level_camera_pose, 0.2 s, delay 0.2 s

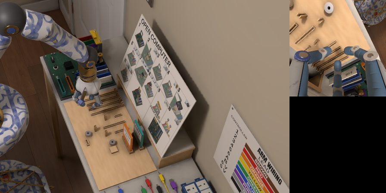R -118 1427 1086, 0 100 1, -74 -1 68, 32, tips 0 -24 146, 21 12 146, -21 12 147. Base. Camera 1516, 5 78 62, 100 -6 0
R471857522500600501426499568032t500500500i500500500m500500500 B500500500

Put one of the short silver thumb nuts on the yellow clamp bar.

R471863499500600500420500560032
